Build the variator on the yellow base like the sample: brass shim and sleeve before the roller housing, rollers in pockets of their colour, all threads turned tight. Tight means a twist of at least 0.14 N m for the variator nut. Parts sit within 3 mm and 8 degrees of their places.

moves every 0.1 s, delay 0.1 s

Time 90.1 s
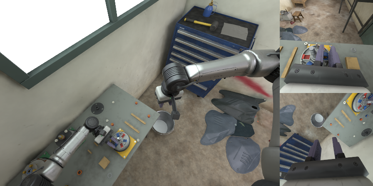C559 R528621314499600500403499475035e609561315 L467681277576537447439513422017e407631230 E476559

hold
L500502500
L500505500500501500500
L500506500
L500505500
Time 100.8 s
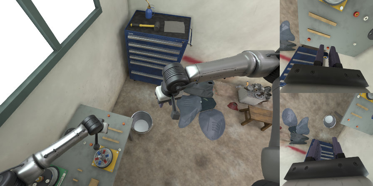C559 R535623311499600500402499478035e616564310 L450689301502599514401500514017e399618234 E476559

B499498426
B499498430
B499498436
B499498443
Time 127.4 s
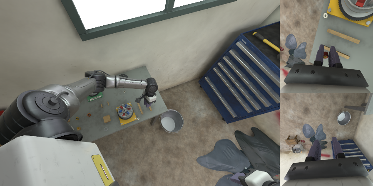C565 R581620223500600501457499590035e598560144 L512704321490591459449530581017e440635331 E554565

L485488497491486509500
L485488496491486508500
L485489496491486508500
L486489497491485509500
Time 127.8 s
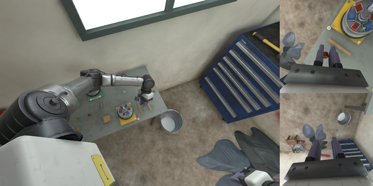C565 R581620223500600501457499590035e598561144 L506699320489582445429533563017e435634332 E554565

L486489497491485509500
L486490497491486508500
L486490497491486508500
L486491496490486509500
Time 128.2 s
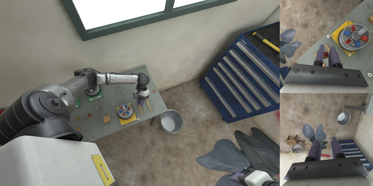C565 R581620223500600501457499590035e598561144 L500694319492573432413529541017e428633333 E554565

L486492497490486509500
L487493497491486508500
L487493497491486508500
L487494497491486508500
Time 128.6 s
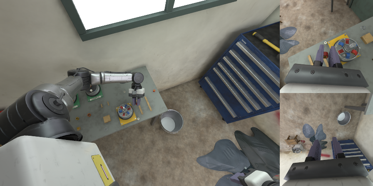C565 R581620223500600501457499590035e598561144 L494690317499562421404521517017e421631332 E554565

L487495497491486509500
L487497498491486509500
L488499498491486508500
L488502498491486508500
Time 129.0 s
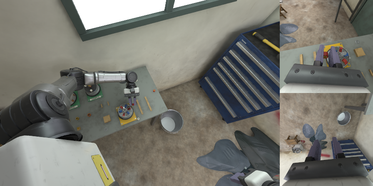C565 R581620223500600501457499590035e598561144 L488688316510551415401508494017e413630331 E554565

L489505498491486508500
L490511498491486508500
L492516498492487508500
L495520498494491505500
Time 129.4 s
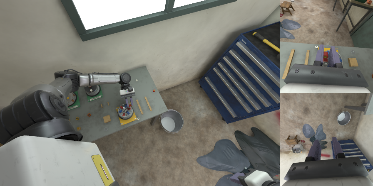C565 R581620223500600501457499590035e598561144 L483690315523541412404494472017e408630328 E554565

L497522499497495503500
L499520499
L499515500
L499508500
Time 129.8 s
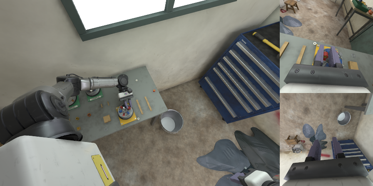C565 R581620223500600501457499590035e598561144 L481699315529538412408486464017e409634324 E554565

L499502500500500500500
L500500500
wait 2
L500503500
L499506500
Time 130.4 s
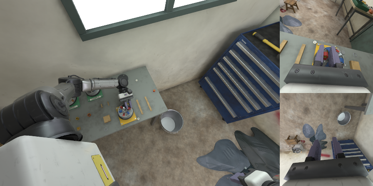C565 R581620223500600501457499590035e598561144 L481701315529538412408486464017e410635323 E554565

L499506500
L500504500
L501502500497500499500
L500501500494500497500
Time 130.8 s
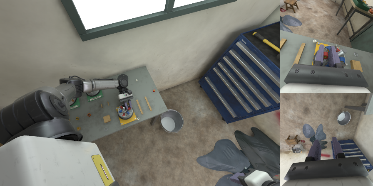C565 R581620223500600501457499590035e598561144 L481703315529537412408486464017e412636323 E554565

L500500501490500496500
L499500502488500496500
L500500503491498497500
L499500503496496498500
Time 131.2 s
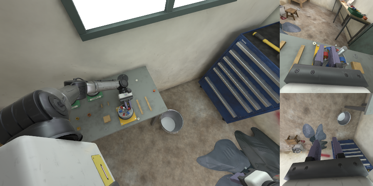C565 R581620223500600501457499590035e598561144 L481704315530524408407486466017e417640321 E554565

L499500502499497499500
hold
hold
hold
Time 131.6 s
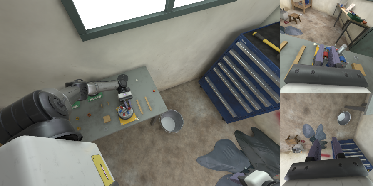C565 R581620223500600501457499590035e598561144 L481704316535519408408487463017e417640320 E554565

hold
L500500500500500500503
hold
hold
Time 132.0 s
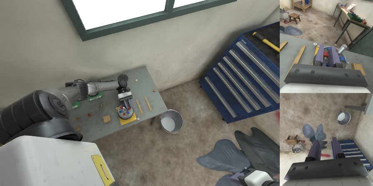C565 R581620223500600501457499590035e598561144 L481704316534519408408487463018e417640320 E554565

hold
hold
hold
L500493501504500502500
L501485501508500504500
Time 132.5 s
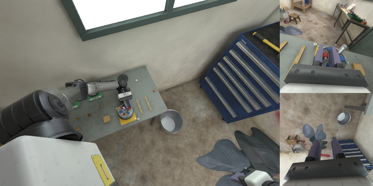C565 R581620223500600501457499590035e598561144 L481704316534519408408487463020e417640320 E554565

L501481502510500504500e477481513
L503481502512502503510
L507486506513505500500
L511493509513508498500
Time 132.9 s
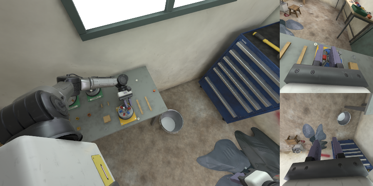C565 R581620223500600501457499590035e598561144 L481696317532535412408487462020e408633325 E554565

L514498511514510497500
L516501513515511496500
L516502515515511496500
L517503515515510497500
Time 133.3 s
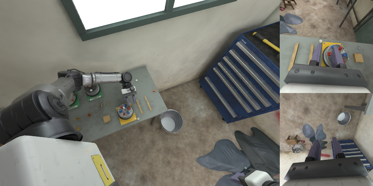C565 R581620223500600501457499590035e598561144 L487695321522552417403499474030e412630330 E554565

L517504514515510497500
L518504514515511497500
L518504515515511497500
L518505516515510497500
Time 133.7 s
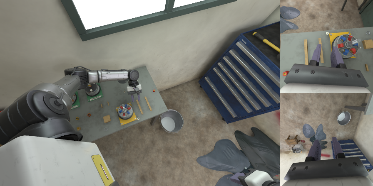C565 R581620223500600501457499590035e598561144 L495696328512569429401508491030e420630333 E554565

L517506516515510497500
L518506516515511497500
L519506516515511497500
L519506516515510497500
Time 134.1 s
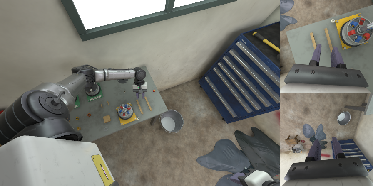C565 R581620223500600501457499590035e598561144 L503699335505583445401513510030e428630335 E554565

L518507516514510497500
L518508516515510496500
L518508516515511496500
L518508516515511497500
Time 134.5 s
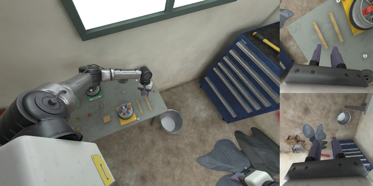C565 R581620223500600501457499590035e598561144 L511702342503593464405514528030e436630336 E554565

L519509516515510497500
L519510515515510497500
L518511515515511497500
L517513515515511497500
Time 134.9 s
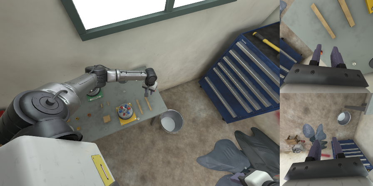C565 R581620223500600501457500590035e598561144 L519706349503599485412510546030e444631336 E554565

L516515514514510497500
L513517511513509497500
L509515508510506497500
L504512504506504498500
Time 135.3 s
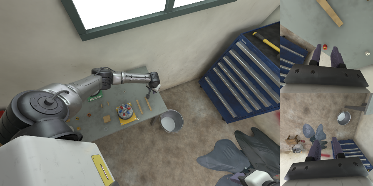C565 R581620223500600501457500590035e598561144 L526713355507600506420502560030e451632333 E554565

L501507502
hold
hold
hold
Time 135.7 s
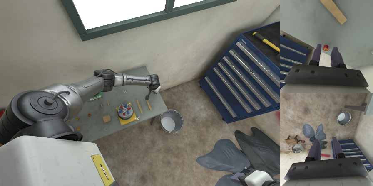C565 R581620223500600501457499590035e598561144 L527716356509599510423500563030e453634332 E554565

L499509500
L499518499501499501500
L499518498
L500513499500500500500
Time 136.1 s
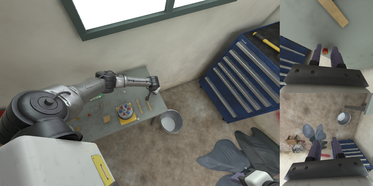C565 R581620223500600501457499590035e598561144 L527721355508599511422499563030e454635330 E554565

L499507501
hold
hold
L500500500500500500485
hold
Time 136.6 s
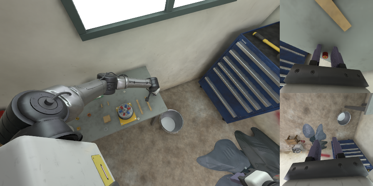C565 R581620223500600501457499590035e598561144 L527723356508599511422500563030e456636328 E554565

hold
hold
hold
hold
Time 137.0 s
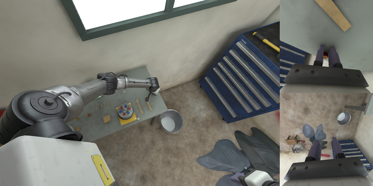C565 R581620223500600501457499590035e598561144 L527723356508599511422499563017e456636328 E554565

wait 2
L499494498498497499500
L497488495495494497500
L491483492492491496500e478494510
L487481488489488495500
